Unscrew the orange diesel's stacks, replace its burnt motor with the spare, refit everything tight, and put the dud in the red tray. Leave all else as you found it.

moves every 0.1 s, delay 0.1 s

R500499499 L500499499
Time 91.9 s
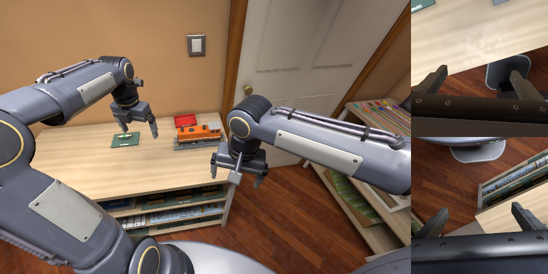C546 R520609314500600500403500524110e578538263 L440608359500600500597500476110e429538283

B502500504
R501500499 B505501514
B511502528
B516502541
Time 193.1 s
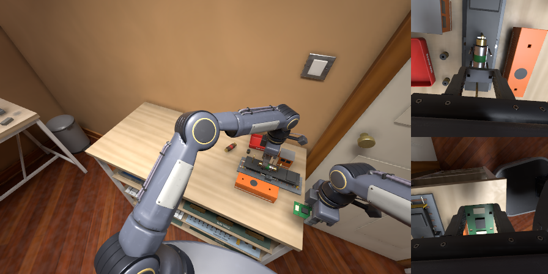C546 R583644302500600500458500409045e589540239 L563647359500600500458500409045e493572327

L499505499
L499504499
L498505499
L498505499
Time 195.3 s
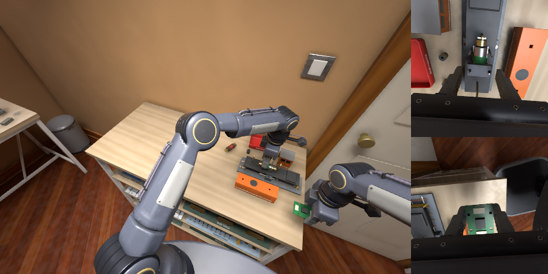C546 R582644304500600500458500409045e591540240 L562645359500600500458500409057e492572328

R491489533e528516525 L470483495
R489487542 L455489493
R488487547 L446493492
R488489548 L444497491500500500500
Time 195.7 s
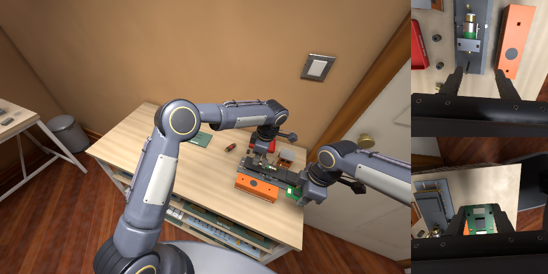C546 R579639320499600500458499409045e601548253 L546640356500600500458500409057e476561326

R488491549 L443499490
R487493549 L442500490
R487497548 L443501491
R488502546 L444502491
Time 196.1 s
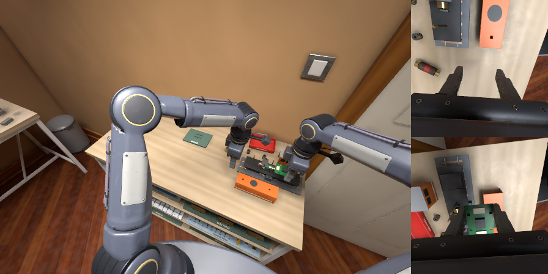C546 R574637341499600499458499409045e604556272 L523641353500600500458501409057e457552321

R490511542e497525542 L443503491
R492517532e498523534 L445504491
R495519518e499517522 L448505491
R498516508 L452505492
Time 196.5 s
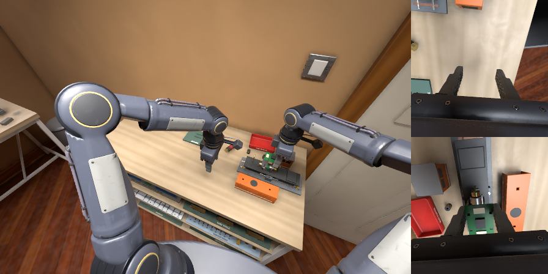C546 R570643355500600499458499409045e603565286 L500643349500600500458500409057e441546311

R500509501 L463505493
R500502499 L476505495
L489503497
hold
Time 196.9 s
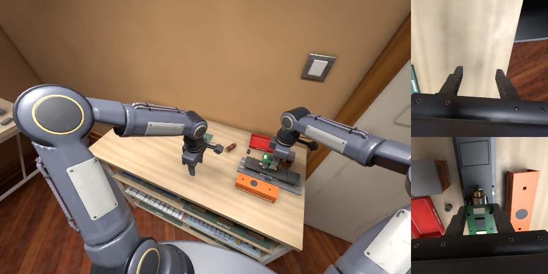C546 R570646355500600500458500409045e603566287 L488645347500600500458500409057e435545306

hold
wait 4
L501500500
hold
L500499499
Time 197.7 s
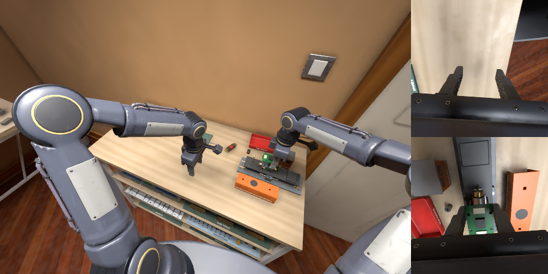C546 R570645355500600500458500409045e603566287 L489645347500600500458500409057e436545306

hold
R500501499
R500503499
R500504499
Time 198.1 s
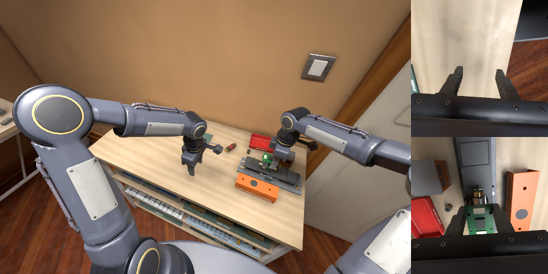C546 R570646355500600500458500409045e603566287 L489645347500600500458500409057e436545306

R500505500
R500505499
R500505499
R499505499
